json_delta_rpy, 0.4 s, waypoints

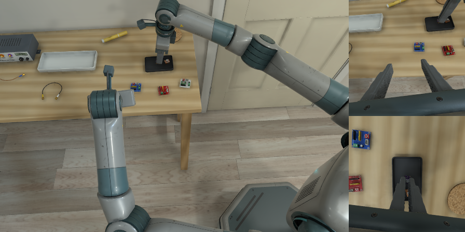R 842 -71 39, 19 4 -98, 62 -78 9, 8. L 776 196 120, 50 -40 -77, -63 -78 0, 70. Camera 275 446 865, 35 -37 -86, -74 -67 -2

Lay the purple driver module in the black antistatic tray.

{"right": {"position": {"x": -0.2, "y": 0.5, "z": -12.4}}, "left": {"position": {"x": -1.2, "y": 0.4, "z": 0.2}}}
